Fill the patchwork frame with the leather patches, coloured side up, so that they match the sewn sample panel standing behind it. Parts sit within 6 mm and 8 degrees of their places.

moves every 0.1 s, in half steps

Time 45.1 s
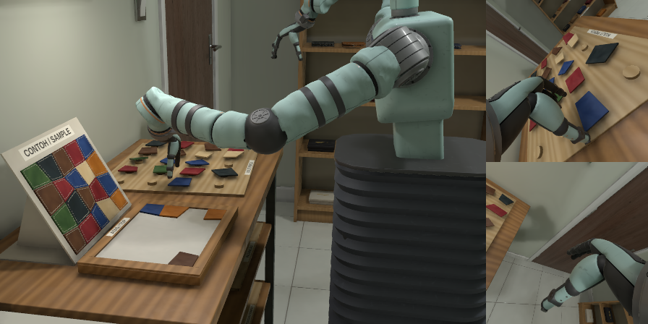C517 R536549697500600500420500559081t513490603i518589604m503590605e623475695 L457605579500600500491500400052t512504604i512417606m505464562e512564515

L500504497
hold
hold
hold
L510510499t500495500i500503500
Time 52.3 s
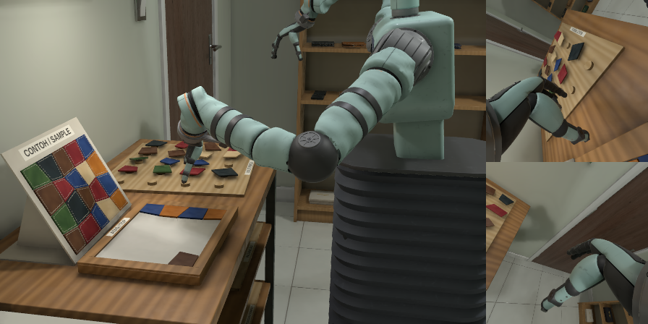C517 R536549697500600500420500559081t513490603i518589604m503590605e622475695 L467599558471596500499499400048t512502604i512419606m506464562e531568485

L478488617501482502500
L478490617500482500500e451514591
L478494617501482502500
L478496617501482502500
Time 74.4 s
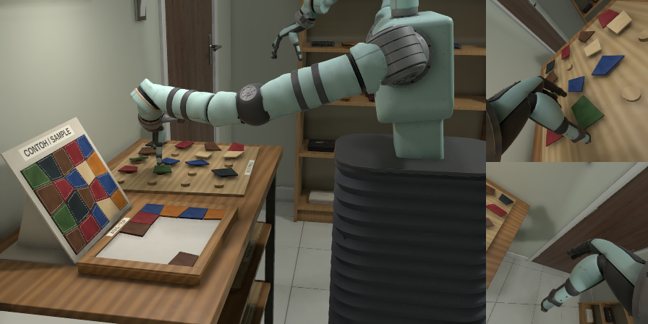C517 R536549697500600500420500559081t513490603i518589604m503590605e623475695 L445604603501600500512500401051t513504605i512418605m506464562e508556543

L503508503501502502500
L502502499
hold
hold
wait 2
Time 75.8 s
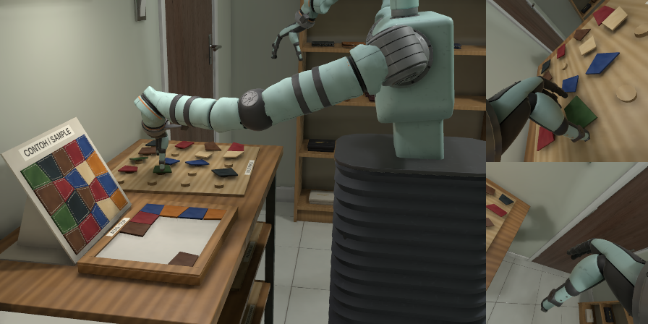C517 R536549697500600500420500559081t513490603i518589604m503590605e623475695 L447609604500600500512500401045t513501605i513422605m506464562e509559544

L513518500t500497500i500505500
L509512498t500497500i500505500
L504504499t500497500i500505500
L503500497t500497500i500505500
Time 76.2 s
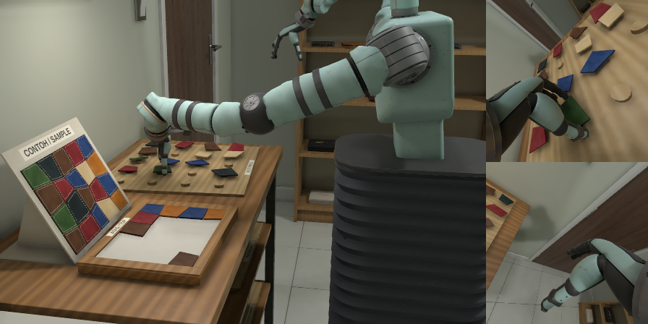C517 R536549697500600500420500559081t513490603i518589604m503590605e623475695 L448612604500600500512500401040t513498605i513428605m506464562e510561543

Lt500497500i500505500
Lt500497500i500505500
Lt500501500i500501500
Lt500497500i500504500
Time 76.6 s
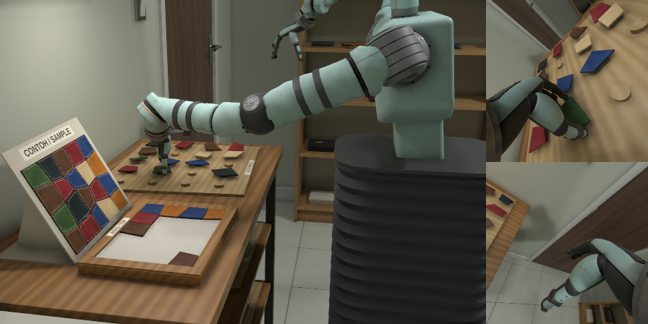C517 R536549697500600500420500559081t513490603i518589604m503590605e623475695 L448612604500600500512500401038t513497605i513430605m506464562e510561543

Lt500494500i500506500m500500497
L502494499
L503482497t500493500i500507499
L504468489500496500500m500500497
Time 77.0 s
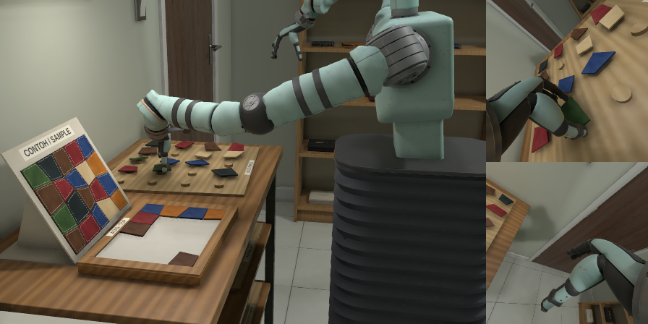C517 R536549697500600500420500559081t513490603i518589604m503590605e623475695 L448610604500600500512500401036t513496605i512432605m506464559e510561543

L505458462500478497500t500493500
L508458428501458494500m500500497
L513466406504444492500
L514472395505438491500
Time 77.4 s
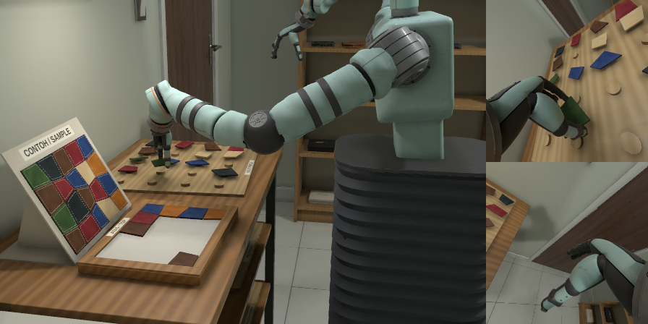C517 R536549697500600500420500559081t513490603i518589604m503590605e623475695 L450602588504600502545500411035t513496605i512432605m506464556e512566523

L514480389505436491500i501507500m500499498
L514484389506434492500
L514486392506434492500
L514490392506434492500
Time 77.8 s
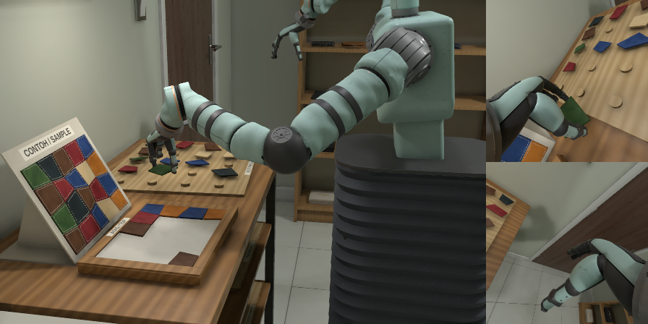C517 R536549697500600500420500559081t513490603i518589604m503590605e622475695 L453599564507599510583500444036t513495605i513432605m506463554e521569500

L514492392506434495500e550506429
L514494392507434496500
L514496392507434496500
L515496393509434498500
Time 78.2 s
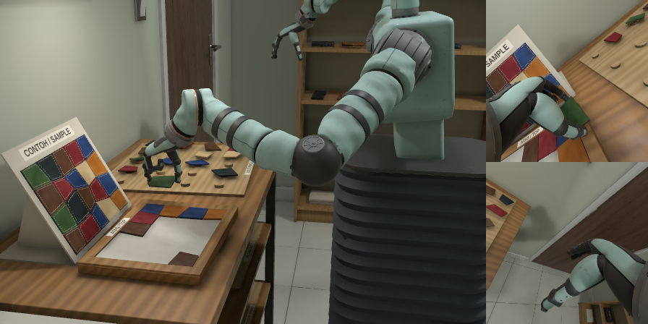C517 R536549697500600500420500559081t513490603i518589604m503590605e622475695 L455598540502598518600499492036t513495605i513432605m506463554e533569485

L515498393510434499500
L515500393510434499500
L515502393508434501500
L515502393507434502500e543506477
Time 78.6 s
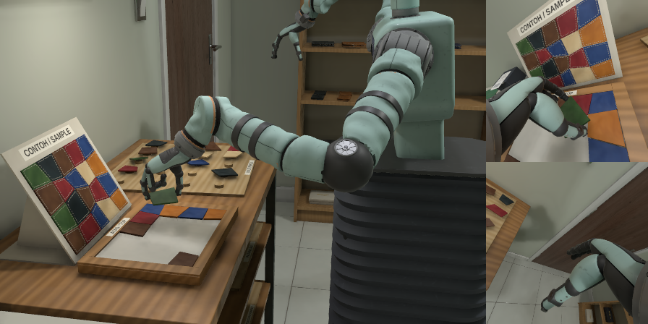C517 R536549697500600500420500559081t513490603i518589604m503590605e622475695 L458598516490596524591499541036t513495605i513432605m506463554e544568475

L515504393507434502500
L515508393505434503500
L515512393505432506500
L515514396505434506500
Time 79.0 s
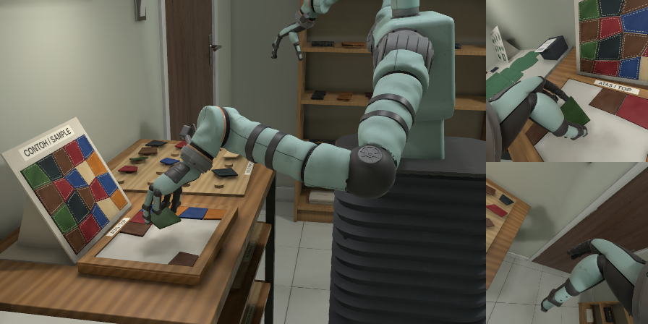C517 R536549697500600500420500559081t513490603i518589604m503590605e622475695 L461600492475594521560498580036t513496605i513432605m506463554e553570471

L515516409504442505500
L512520424503450503500
L509522445501464504500
L506518466500478503500
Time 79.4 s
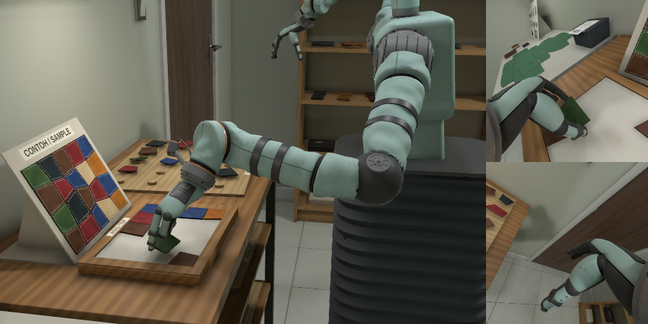C517 R536549696500600500420500559081t513490603i518589604m503590605e622475695 L463605477466593513531498595036t513496605i513432605m506463554e556573472

L504514483500488500500
L503508495
L502502499
hold
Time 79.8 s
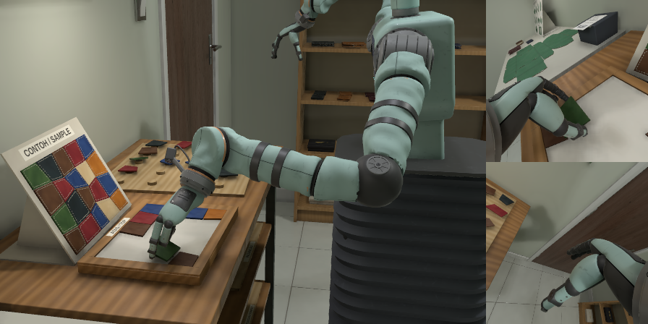C517 R536549696500600500420500559081t513490603i518589604m503590605e622475695 L463607476466593512528498596036t513496605i513432605m506463554e557574473

L501498502
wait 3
L501496502
L501496504
hold
